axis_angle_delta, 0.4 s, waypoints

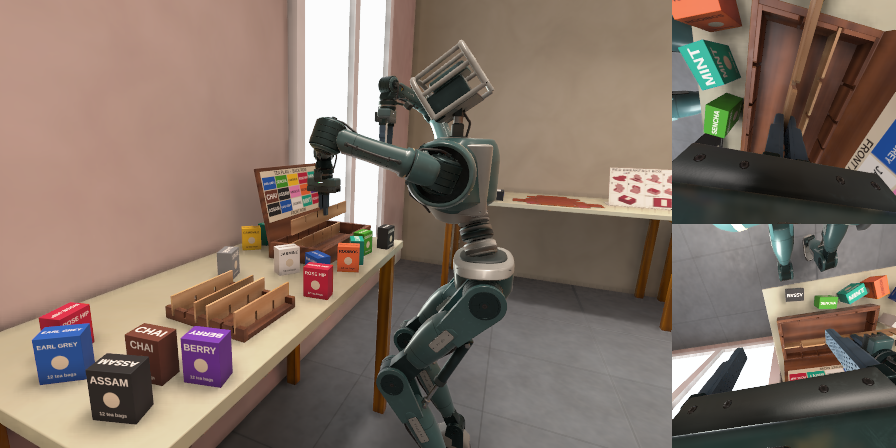R 298 -187 400, 0 0 -100, 0 100 0, 110. L 458 39 155, -1 -1 -100, 100 -8 -1, 4. Base. Camera -45 1246 405, 34 -91 -22, -93 -36 2

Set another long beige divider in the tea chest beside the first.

right position: 0.0 0.0 0.0; rotation: 0.93 -0.17 0.33 0.1
left position: -0.8 -7.3 -2.6; rotation: -0.86 -0.46 -0.23 0.3; gripper: 0.0
base: 0.0 0.0 0.0
